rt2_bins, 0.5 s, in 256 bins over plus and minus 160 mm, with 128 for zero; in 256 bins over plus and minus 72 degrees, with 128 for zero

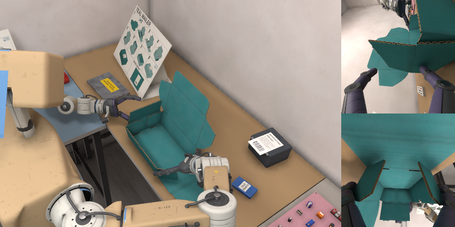R 461 -85 44, 5 74 -67, -100 6 0, 126, tips 0 -94 132, 0 94 134. L 473 169 118, 65 -75 10, 7 -7 -99, 96, tips 0 57 146, 0 -56 147. Base. Camera -59 -659 1019, 47 56 -68, 78 -62 3

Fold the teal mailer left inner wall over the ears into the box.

0 128 128 128 128 128 128 0 128 131 129 128 122 131 127 124 130 126 126 127 63 128 128 128 128 128 128 128 128 128
